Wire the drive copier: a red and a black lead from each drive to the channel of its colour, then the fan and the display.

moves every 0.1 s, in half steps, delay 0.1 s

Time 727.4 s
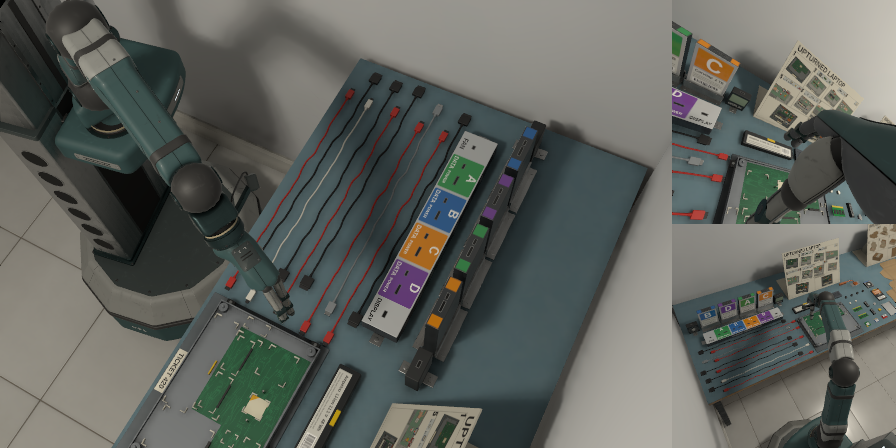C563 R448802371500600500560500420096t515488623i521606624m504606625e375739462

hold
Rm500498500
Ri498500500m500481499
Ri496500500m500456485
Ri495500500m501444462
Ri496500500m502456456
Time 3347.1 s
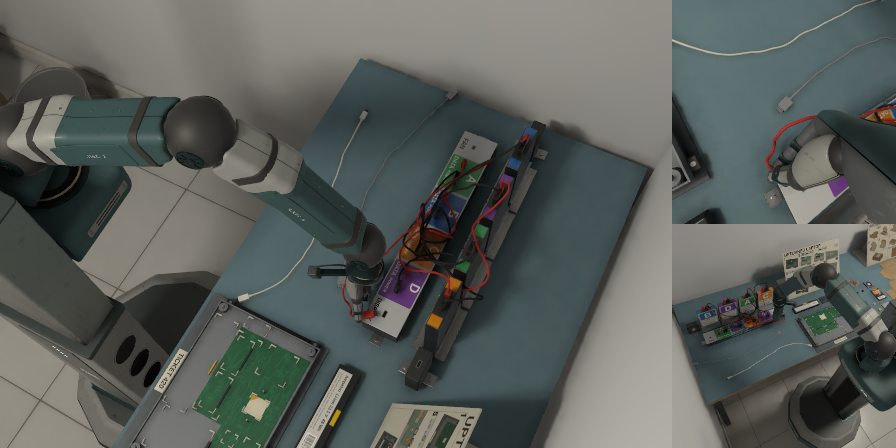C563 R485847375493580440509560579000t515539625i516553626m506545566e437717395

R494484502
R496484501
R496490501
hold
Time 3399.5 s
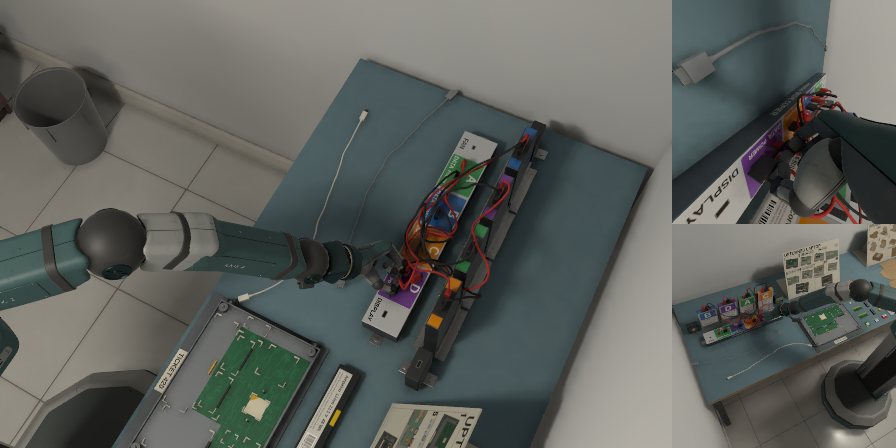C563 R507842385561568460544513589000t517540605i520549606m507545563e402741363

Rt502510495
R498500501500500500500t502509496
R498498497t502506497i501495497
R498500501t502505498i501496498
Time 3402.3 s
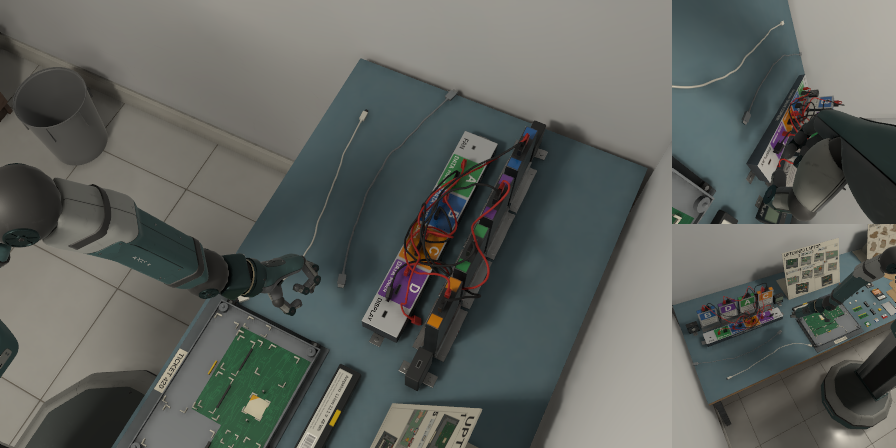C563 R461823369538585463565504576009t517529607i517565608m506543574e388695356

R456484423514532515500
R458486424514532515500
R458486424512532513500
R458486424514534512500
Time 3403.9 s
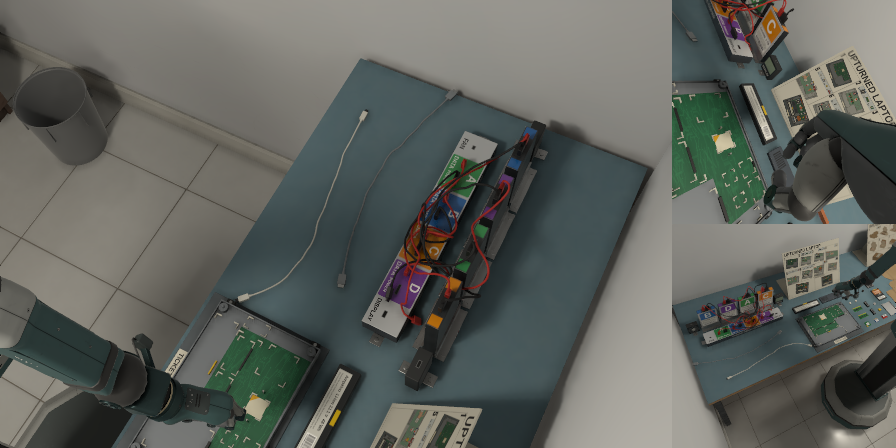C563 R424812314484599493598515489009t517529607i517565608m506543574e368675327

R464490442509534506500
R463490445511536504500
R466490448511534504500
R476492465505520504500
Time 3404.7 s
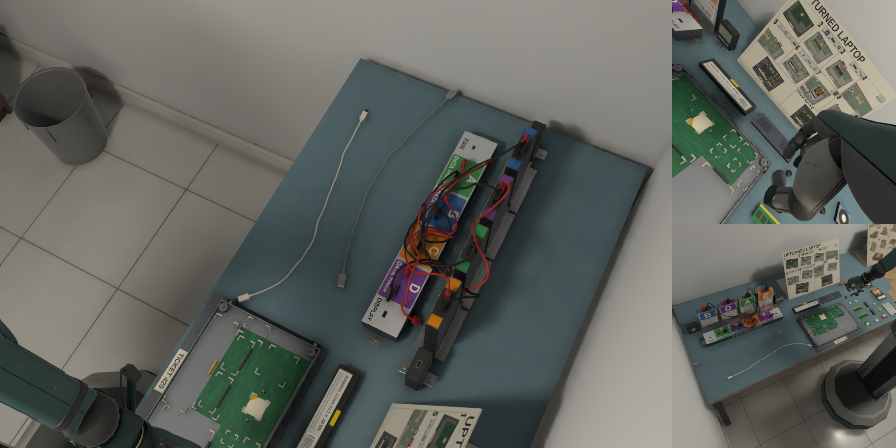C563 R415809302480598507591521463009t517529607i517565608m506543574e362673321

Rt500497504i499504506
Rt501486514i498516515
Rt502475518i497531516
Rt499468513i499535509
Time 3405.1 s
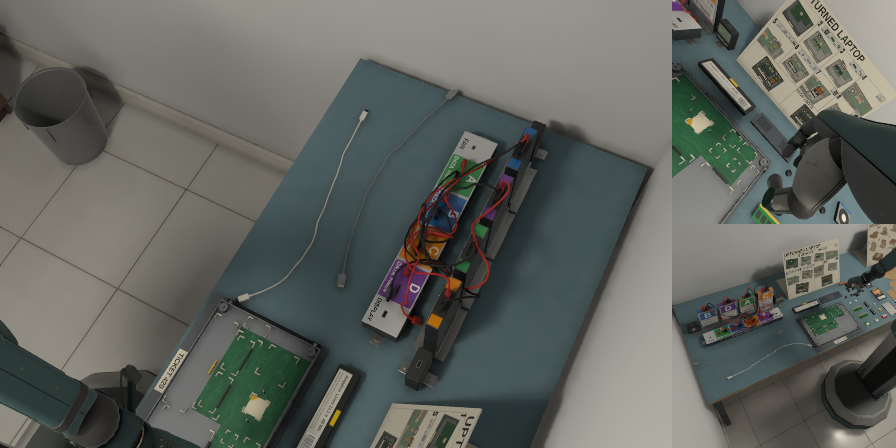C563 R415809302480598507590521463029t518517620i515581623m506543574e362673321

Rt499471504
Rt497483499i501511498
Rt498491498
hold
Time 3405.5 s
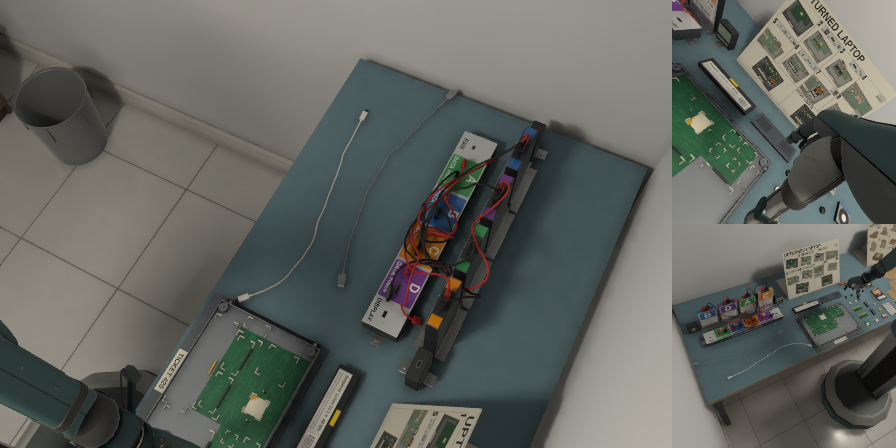C563 R415809302480598507591521463069t516489623i515604624m506543574e362673321

hold
hold
B502500500
B509500500
B519500499
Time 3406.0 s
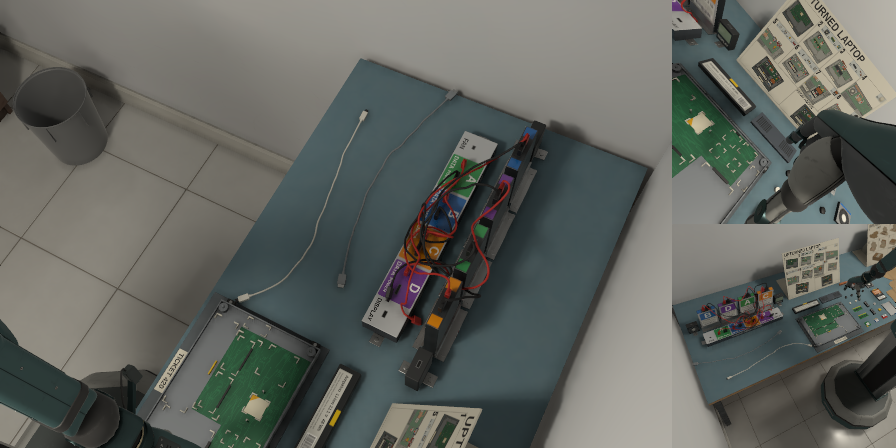C563 R416809302481598507591521463070t515488623i515604624m506543574e363673322

R501500504 B530500499
B539500498
B547500498
B554500498
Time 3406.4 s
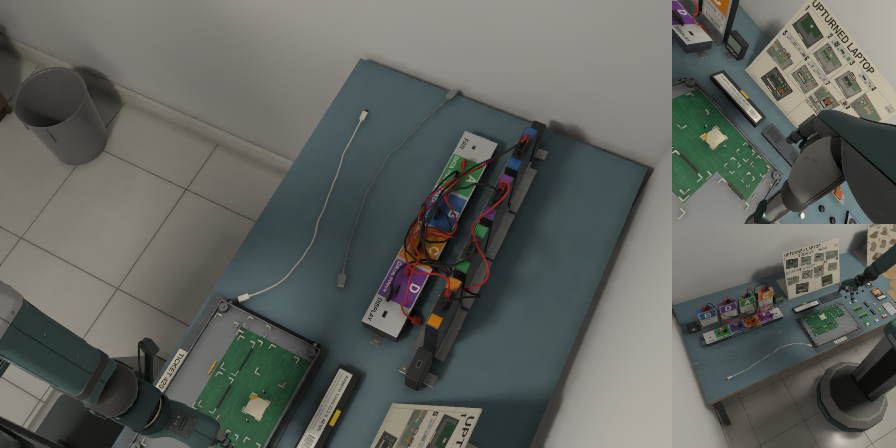C563 R423809316481598507590521462070t515488623i515604624m506543574e370673336

B560500497
B564500497
B567500497
B570500497
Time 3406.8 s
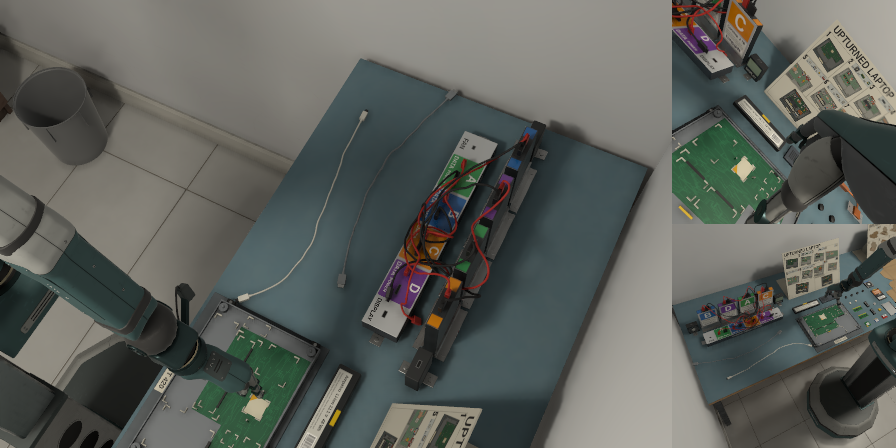C563 R435809339481598507590521462070t515488623i515604624m506543574e383673359

B570500496
B568500496
B565500497
B561500497
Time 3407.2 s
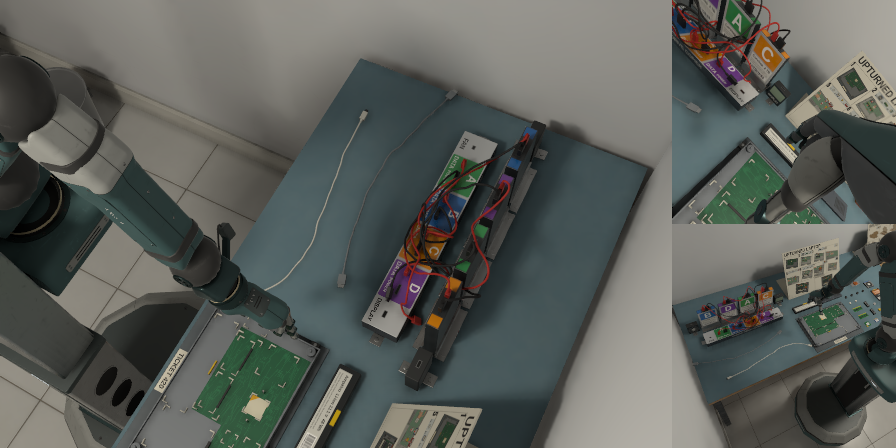C563 R449809364481598507590521461070t515488623i515604624m506543574e397673385

B555500497
B548500498
B539500498
B530500499
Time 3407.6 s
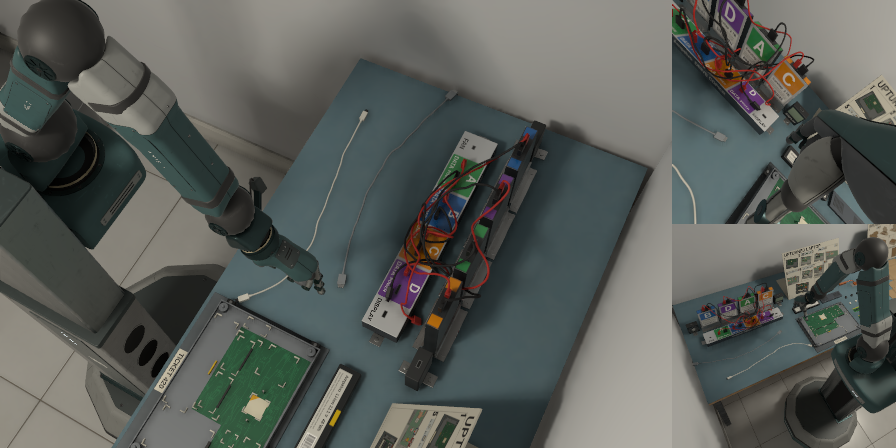C563 R459809382481598507589521460070t515488623i515604624m506543574e407673403

B520500499
B511500500
hold
hold
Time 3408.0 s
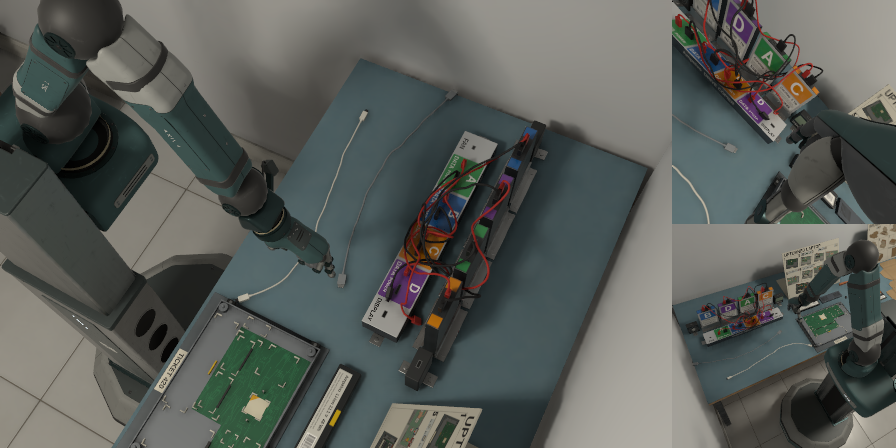C563 R462809387481598507589521460070t515488623i515604624m506543574e410673408

hold
hold
hold
hold
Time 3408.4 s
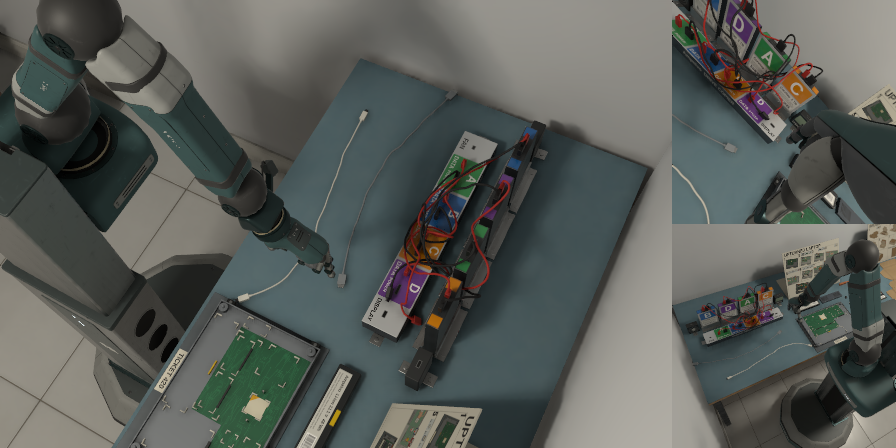C563 R462809387481598507589521460070t515488623i515604624m506543574e410673408

R505502496499500498500t500502501i500497501
R531520491497504490500t500516501i500487501
R560538482495506481500t500513501i500487501
R575550478496508475500t500512501i500489500
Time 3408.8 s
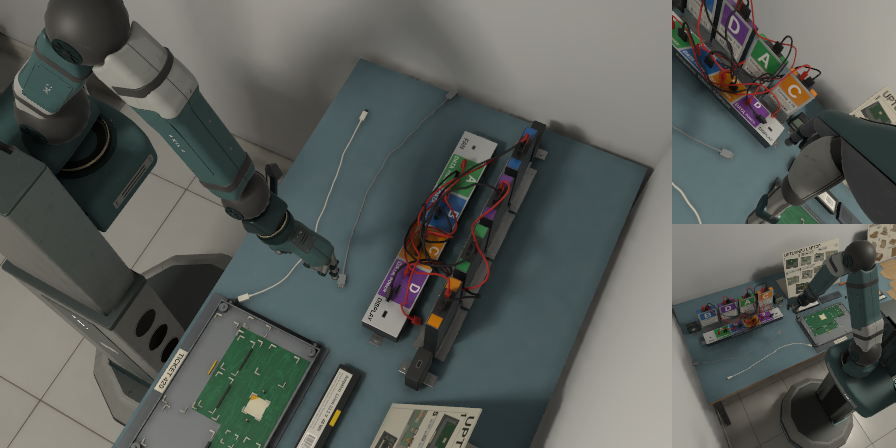C563 R469813385488599506590514458055t515498625i515592626m506543574e415677405

R576552480496508475500t500505499i500491499
R575552481496506475500t500503498i500490500
R572552481496506475500t500507499i500489500
R568548479496504483500t500511500i500488500
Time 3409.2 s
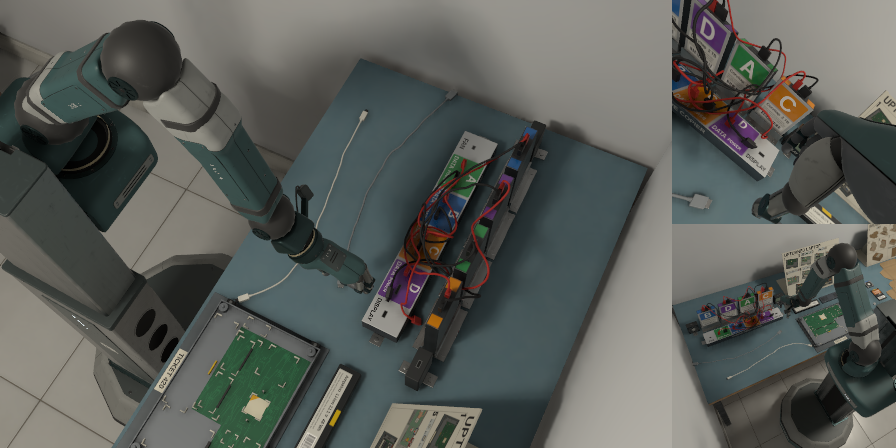C563 R485824380505600503588497453041t515505624i515581626m506543574e428690401

R559540478498502491500t500512500i500488500
R549530481t500511500i500488500
R537520486500500497500t500509500i500494500
R519510492t500509500i500495500
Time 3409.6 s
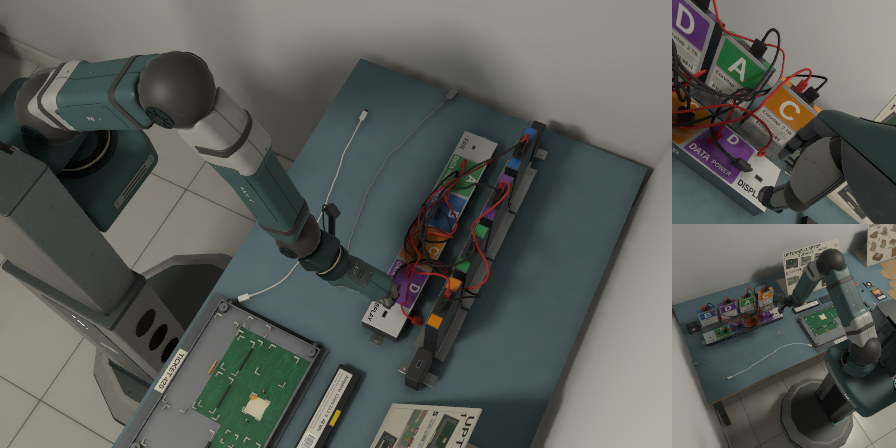C563 R496831376509600503588494453022t515518624i515568626m506543574e434699398

R506504498t500510500
Rt500503499i500492498m500500499
Rt500503500i500499500m500501500
R500502503500498500500t500504499i500495499
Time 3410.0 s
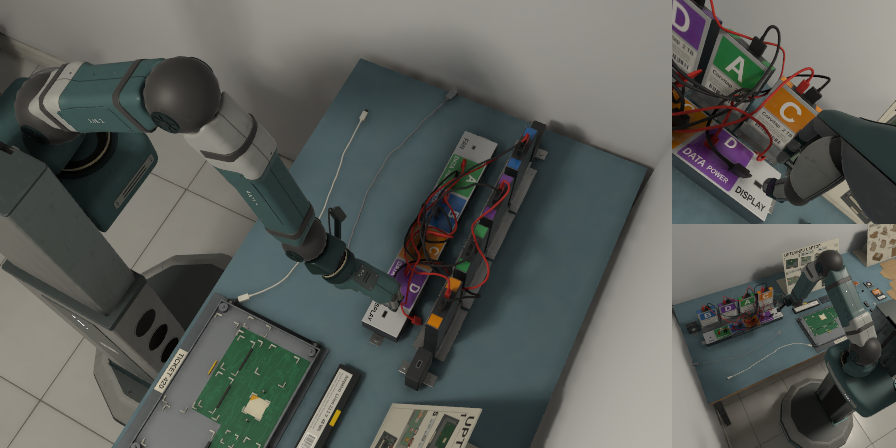C563 R497832376509600503588493453012t515525624i516563625m506543574e435700398

R504510515494488502500t500503500i500502500
R510518528488478504500t500506499i500494499m500500499
R512524534487474506500t500500501i500503500m501500500
R510528535488476504500
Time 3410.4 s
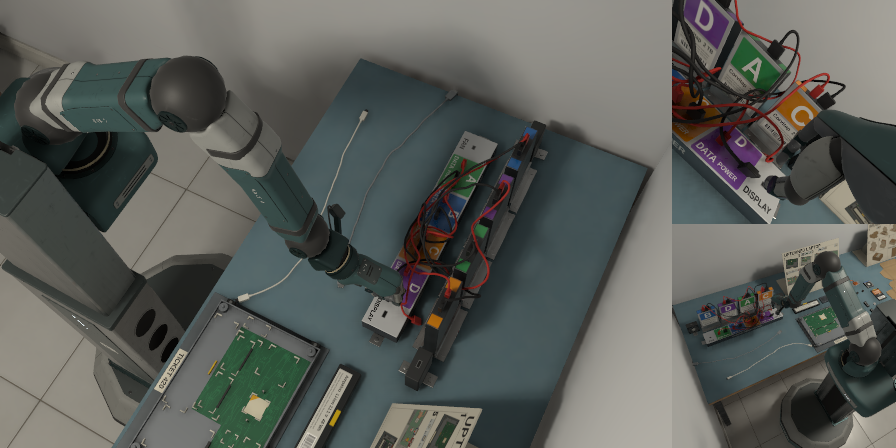C563 R498835380506600497593493465007t515530624i516561625m506544574e437703400

R509530527491484502500i499504501m500500501
R507530518t500499500
R505518509500498500500
hold
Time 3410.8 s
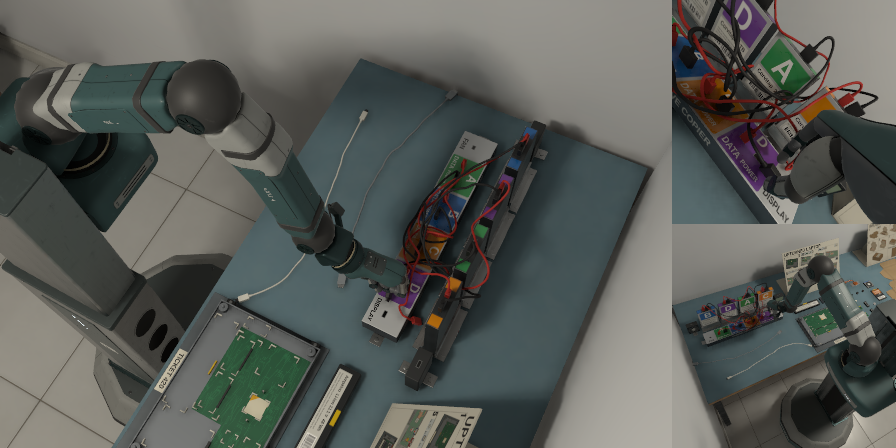C563 R500841384506600493596493472011t515528625i515565626m506544574e441707402

hold
hold
hold
R501506502t500502500i500498500
R501510502
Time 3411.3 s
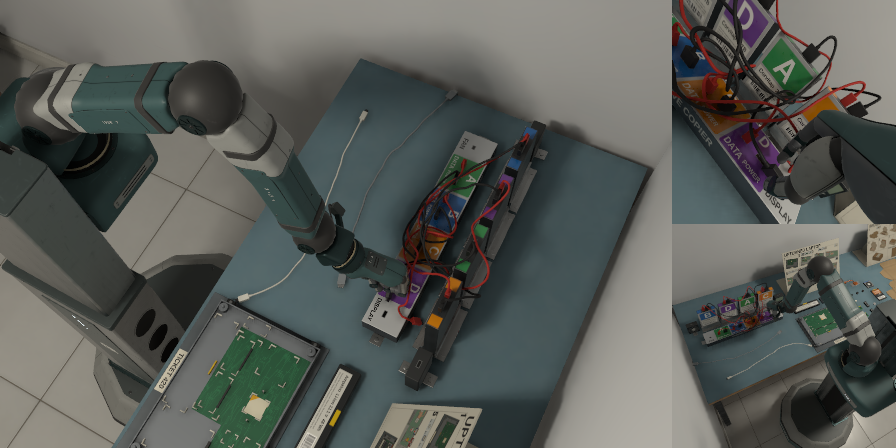C563 R500841384506600493596493472011t515528625i515565626m506544574e441708402

R501514502
R501514502501500502500
Ri500499499
hold
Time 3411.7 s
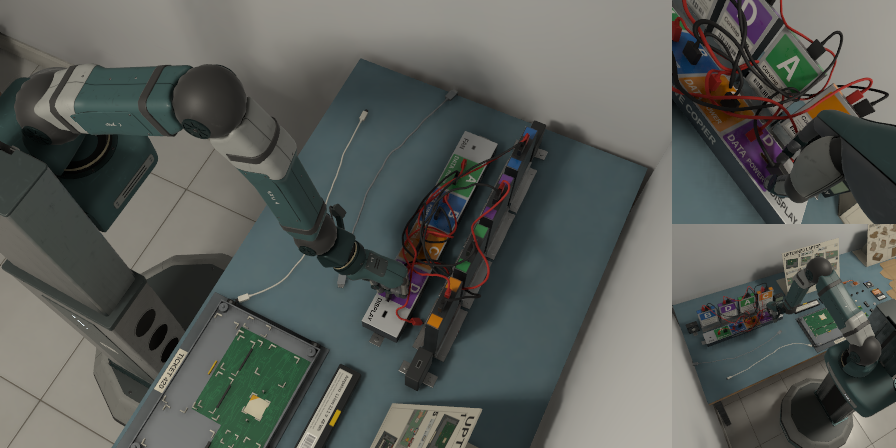C563 R500844385505600494596493472009t515530625i515564626m506544574e442710402

hold
Rt500505500i501497501
Ri500497501
Rt499505500i500496501
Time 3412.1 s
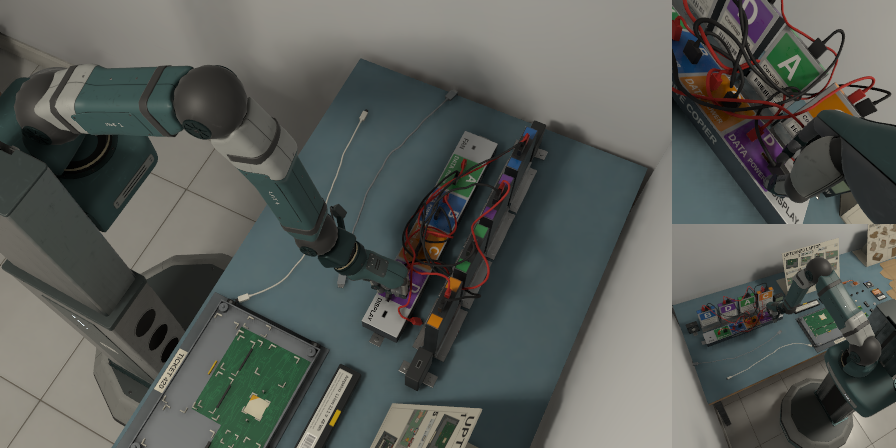C563 R500844385505600494596493472006t515532625i516562626m506544574e442710402

Rt499505500i500494500
Rt500505500i501493500
Rt500505500i501493500
Rt501503499i501495499
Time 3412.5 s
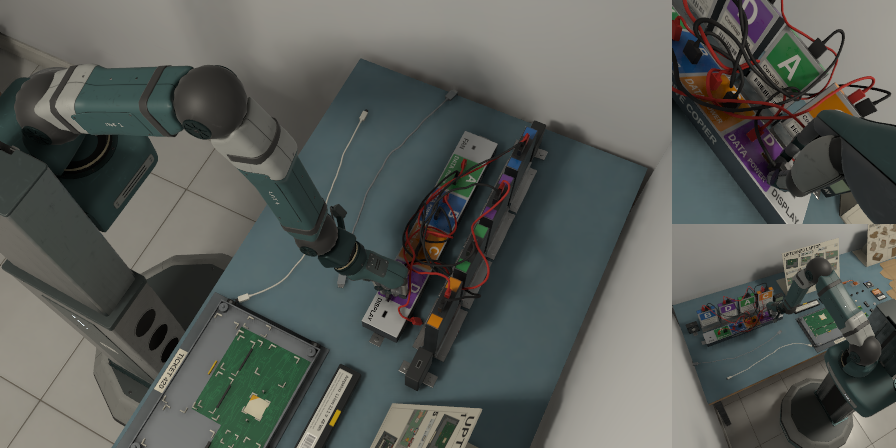C563 R500844385505600494596493472000t515536625i516557627m506544574e442710402

Rt501509497i502489496m500500498
Rt501515496i502485495m500500497
Rt501518495i502485495
Rm500500497
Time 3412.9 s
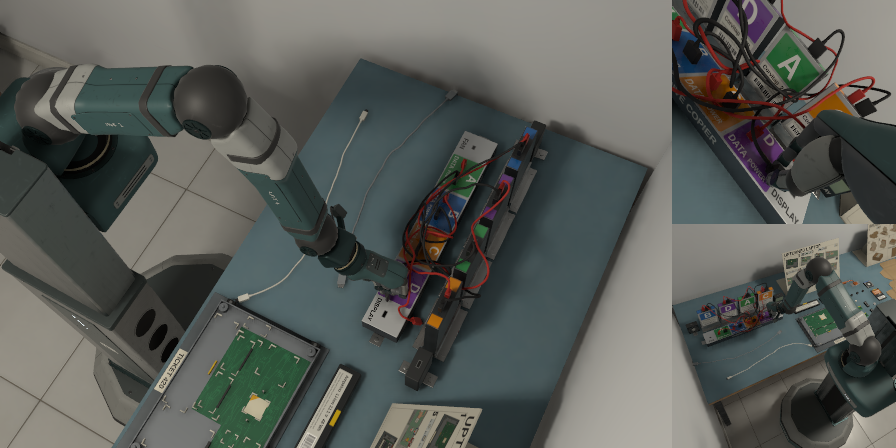C563 R500844385505600494596493472000t514535626i516552626m506544572e442710402

Rt502519494i503486495m500500497
Rm500500497
hold
Rm500500497
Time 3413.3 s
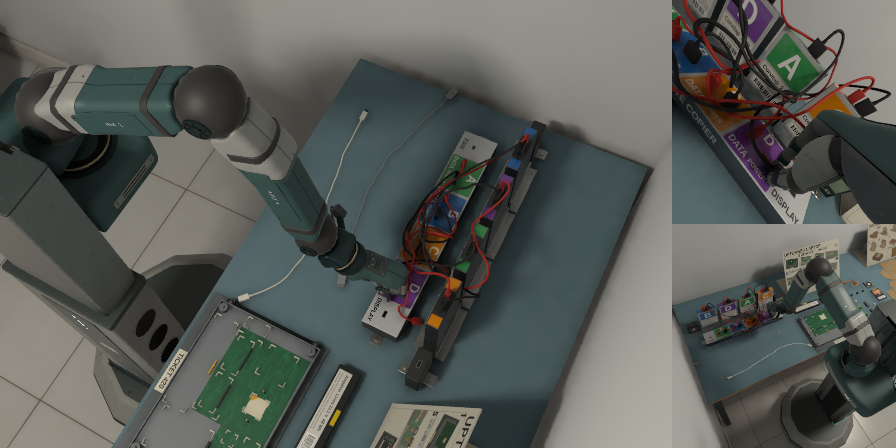C563 R500844385505600494596493472000t514536625i519553626m506544569e442710402

hold
hold
Rm500500497
hold
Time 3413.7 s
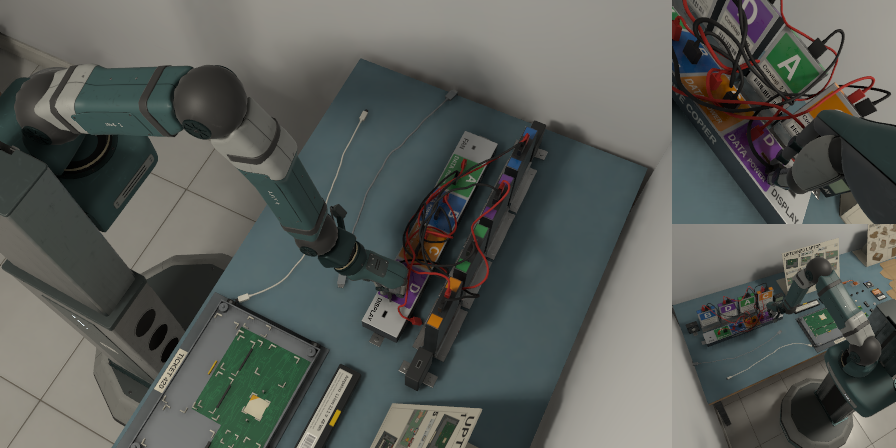C563 R500844385505600494596493472000t514537625i520553626m506544566e442710402

hold
Rm500501498
hold
hold
R497490493502502499500
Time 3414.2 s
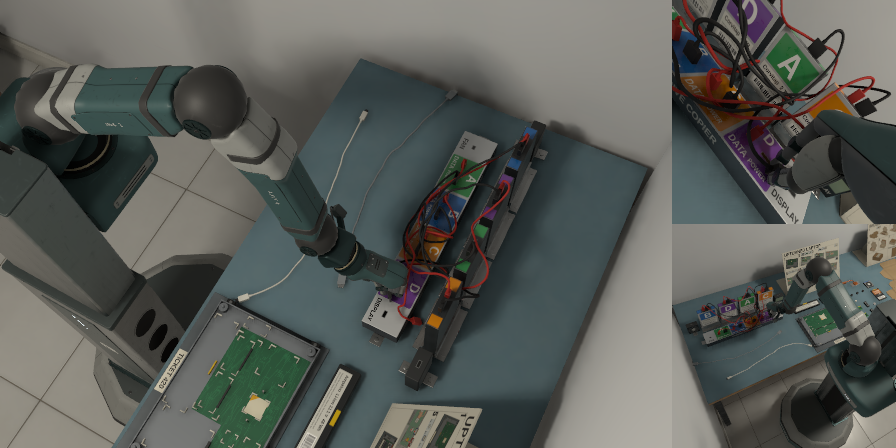C563 R500844385505600494596493472000t513537625i520553626m506545563e442710402

R492480483502506499500
R484482467506514498500
R478490454507520497500
R475494443507524497500
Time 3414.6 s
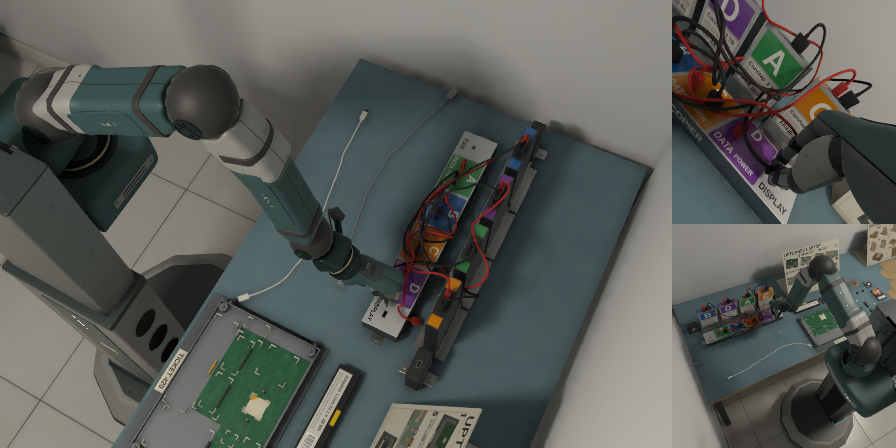C563 R497840378506600497593493463000t513537625i520553626m506545563e439707398

R472498443507522497500
R473502450503516500500
R480508462498506501500
R490506478
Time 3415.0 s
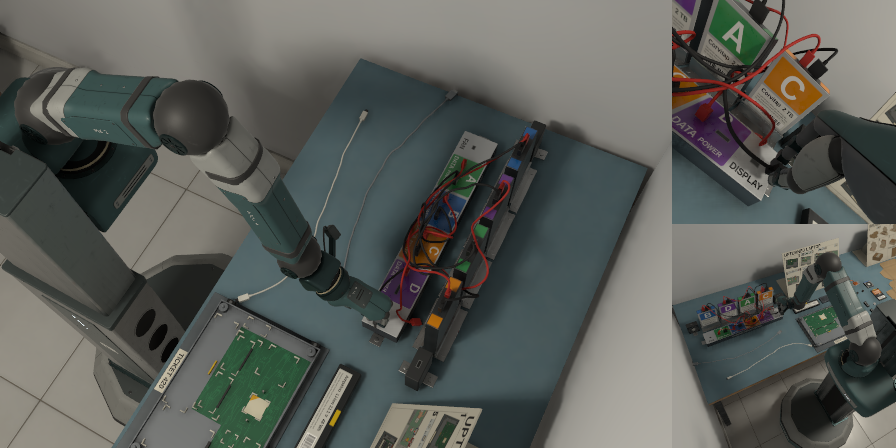C563 R492841368507600499588493452000t513537625i520553626m506545563e436707393

R494502489498500501500
hold
hold
hold
hold
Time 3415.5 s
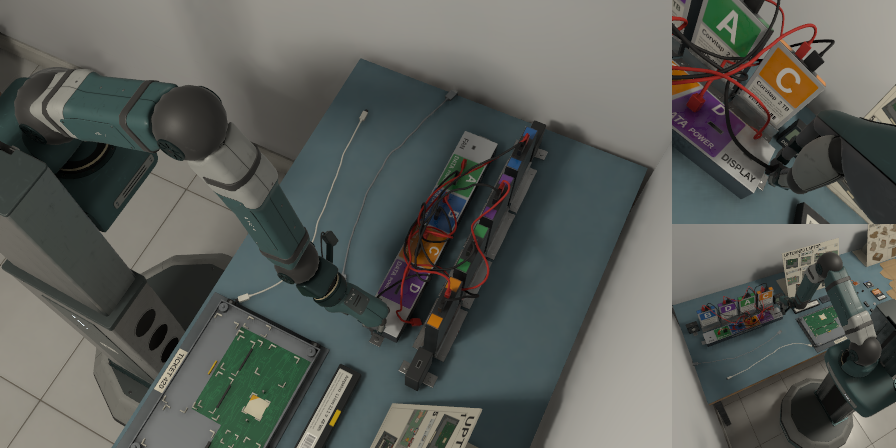C563 R491841367506600498588493452000t513537625i520553626m506545563e436707392

R502508499
R502514499499500498500
R502514499
R502512499
Rt504516495i499486495
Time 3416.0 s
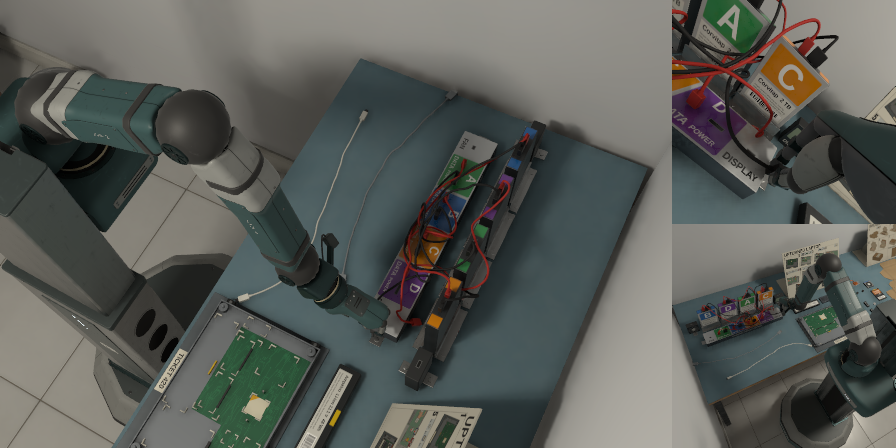C563 R492844367507600498588493452000t513537625i520553626m506545563e437710391

hold
R498500501
hold
hold
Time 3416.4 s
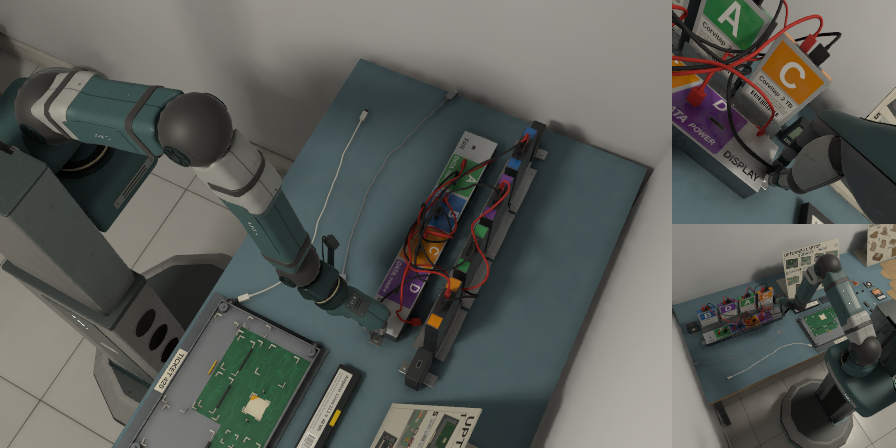C563 R492844367507600497588493452000t513536625i516553626m506545563e437710391

Rt503516495
R500502500t503515496i502487496
R503506503t503514496
R503506503i502488496
